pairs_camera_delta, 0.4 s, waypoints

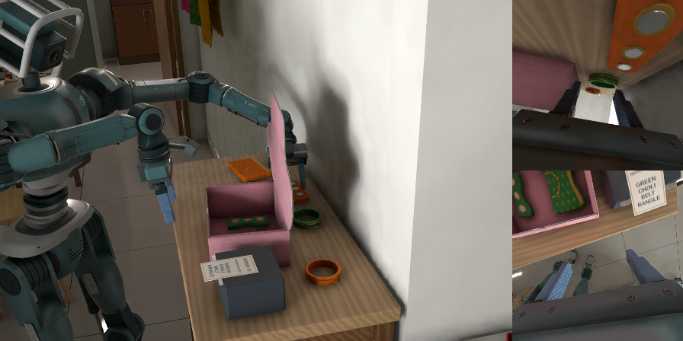R -190 79 1325, 18 89 42, 10 41 -91, 91. L 98 41 1661, 11 87 -48, 99 -9 7, 55. Base. Camera 801, -5 -91 -42

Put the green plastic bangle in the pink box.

R: position x=+0 y=+0 z=+0 | L: position x=+11 y=+9 z=-12 rotation rx=+0.1 ry=+0.2 rz=-0.5 grip=+40 | base forward=+0 left=+0 turn_left=+0.0
